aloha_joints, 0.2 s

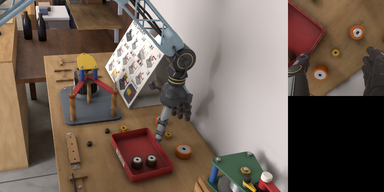R joints 34 48 -5 88 5 44 -41, 655 -455 901, -1 0 -100, 100 1 -1, 152, tips 0 -87 178, 30 92 177, 0 88 179, -30 92 177. Torso joints 538. Camera -220 -833 1572, 75 43 -51, 53 -84 7
[0.592, 0.838, -0.087, 1.541, 0.086, 0.770, -0.724, 1.00, 0.000, -0.087, 0.178, 0.030, 0.092, 0.177, 0.000, 0.088, 0.179, -0.030, 0.092, 0.177, 0.538]

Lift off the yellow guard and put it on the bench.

[0.592, 0.838, -0.087, 1.540, 0.086, 0.770, -0.724, 1.00, 0.000, -0.094, 0.176, 0.030, 0.090, 0.178, 0.000, 0.090, 0.178, -0.030, 0.090, 0.178, 0.538]
